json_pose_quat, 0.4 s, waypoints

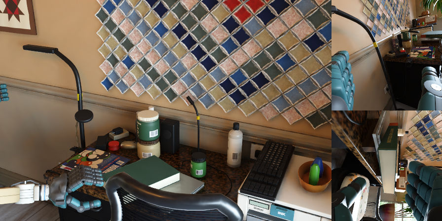R 310 -530 860, 69 -71 -14, 9 -10 99, 94, tips 0 -62 181, 43 59 183, 14 59 183, -14 59 183, -43 59 183. L 586 355 995, 52 -85 -7, -85 -49 -21, 156, tips 0 97 180, 43 -93 183, 14 -93 183, -14 -93 183, -43 -93 183. Camera -656 -1390 1716, 81 45 -38, 48 -88 -1
{"right": {"position": [0.310, -0.530, 0.860], "rotation": [0.609, 0.699, 0.281, 0.246], "gripper": 0.094, "thumb": [0.000, -0.062, 0.181], "index": [0.043, 0.059, 0.183], "middle": [0.014, 0.059, 0.183], "ring": [-0.014, 0.059, 0.183], "little": [-0.043, 0.059, 0.183]}, "left": {"position": [0.586, 0.355, 0.995], "rotation": [0.271, 0.595, -0.424, 0.626], "gripper": 0.156, "thumb": [0.000, 0.097, 0.180], "index": [0.043, -0.093, 0.183], "middle": [0.014, -0.093, 0.183], "ring": [-0.014, -0.093, 0.183], "little": [-0.043, -0.093, 0.183]}}

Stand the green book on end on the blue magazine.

{"right": {"position": [0.349, -0.571, 0.860], "gripper": 0.080, "thumb": [0.000, -0.056, 0.181], "index": [0.043, 0.050, 0.183], "middle": [0.014, 0.050, 0.183], "ring": [-0.014, 0.050, 0.183], "little": [-0.043, 0.050, 0.183]}, "left": {"position": [0.587, 0.354, 0.995], "rotation": [0.271, 0.596, -0.425, 0.626]}}
